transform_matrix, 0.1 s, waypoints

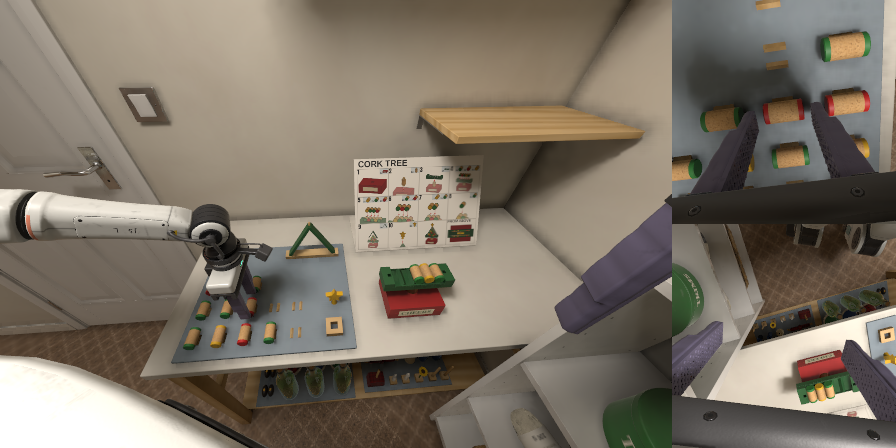R 310 -200 384, 0 0 -100, 0 100 0, 128. L 353 344 46, 0 0 -100, -91 -42 0, 57. Base. Head 20 41. Camera 149 29 569, 71 26 -66, 35 -94 0
right matrix: -1.000 0.000 0.000 0.310 0.000 1.000 0.000 -0.200 0.000 0.000 -1.000 0.384; gripper: 0.128
left matrix: 0.422 -0.907 -0.003 0.353 -0.907 -0.422 0.004 0.344 -0.005 0.002 -1.000 0.046; gripper: 0.057
base: 0.000 0.000 0.000
head: 0.354 0.714

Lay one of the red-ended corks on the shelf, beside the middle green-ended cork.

right matrix: -1.000 0.000 0.000 0.311 0.000 1.000 0.000 -0.200 0.000 0.000 -1.000 0.384
left matrix: 0.414 -0.910 -0.004 0.354 -0.910 -0.414 0.000 0.344 -0.002 0.004 -1.000 0.029
head: 0.351 0.715
